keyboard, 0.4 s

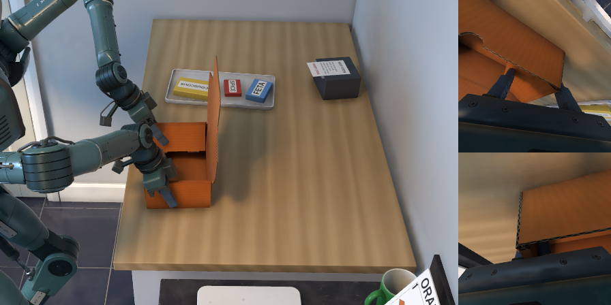R -107 1160 1220, 37 93 1, -7 1 100, 9. L -151 1115 1422, 53 84 2, -31 18 93, 71. Base. Camera 1187, 2 64 77, 100 -3 0

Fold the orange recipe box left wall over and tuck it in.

R> x9 L> d16 f23 s3 i7 e13 j9 x1
